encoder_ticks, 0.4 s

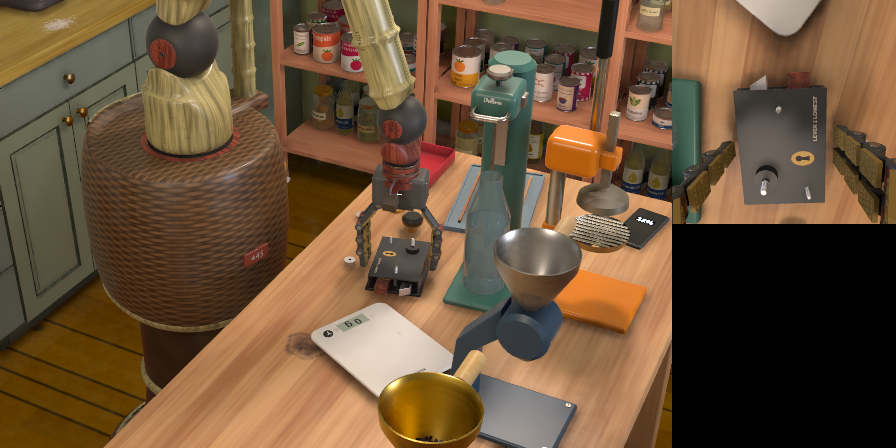R joints -17 10 45 105 0 20 -104, 441 129 29, 0 0 -100, -86 -51 -1, 108. Torso joints 262. Camera 1482 -1096 1116, -59 61 -53, 72 70 -1
1852,2158,2557,3248,2053,2270,865,108,262

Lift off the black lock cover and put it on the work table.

1852,2158,2557,3248,2053,2271,866,84,262
